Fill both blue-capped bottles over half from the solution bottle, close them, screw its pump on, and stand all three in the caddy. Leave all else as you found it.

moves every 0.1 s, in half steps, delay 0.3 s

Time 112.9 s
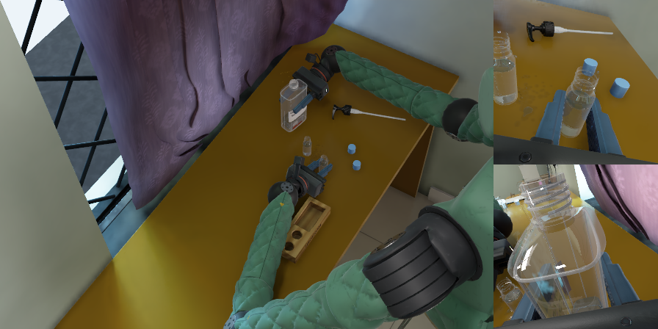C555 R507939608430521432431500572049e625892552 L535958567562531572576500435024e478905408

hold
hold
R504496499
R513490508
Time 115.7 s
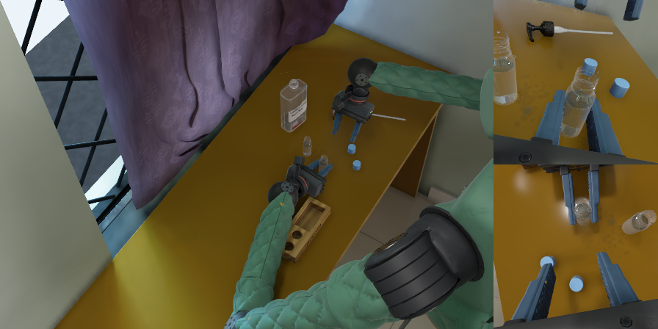C555 R548939576479593470416498554048e681888557 L535958567562531572576500435024e478905409

R529528478526482486500
R524522484523486489500
R516514487515488492500
R509506493510458497500
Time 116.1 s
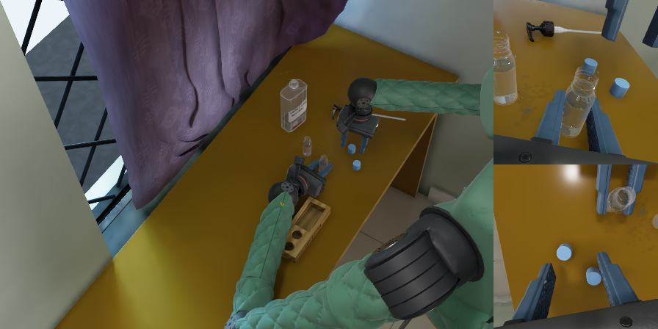C555 R555945570493599488410499543048e684887558 L535958567562531572576500435024e478905409

R503502495504418497500e489464534
R500498498502392498500
R500496500500388500500
R499496496498388500500
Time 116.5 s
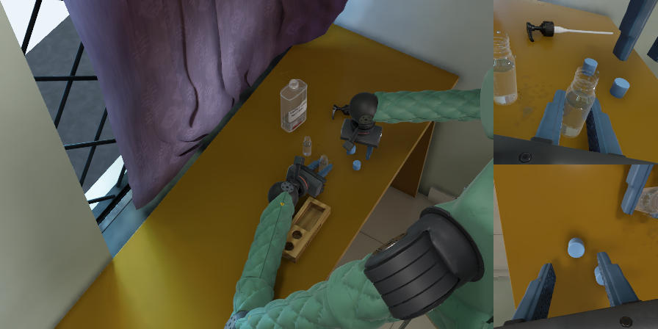C555 R559949568500600500404500527048e685885559 L535958567562531572576500435024e478905409

R500496498498390500500e485458537
R500496498500386500500
R500496498500388500500
R499496496500386498500
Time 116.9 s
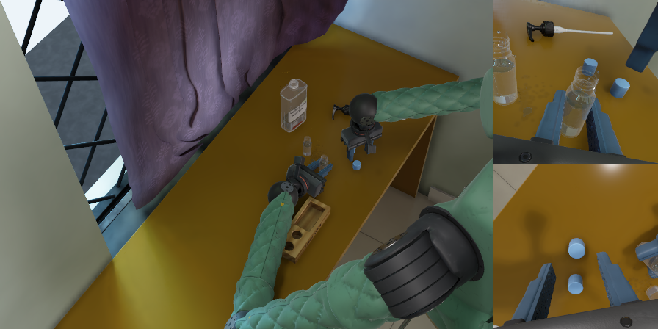C555 R559949568500600501413500450048e684876567 L535958567562531572576500435024e478905409

R500496498500386500500e480462529
R500496498500388500500
R500496498500386500500
R500496498500388500500
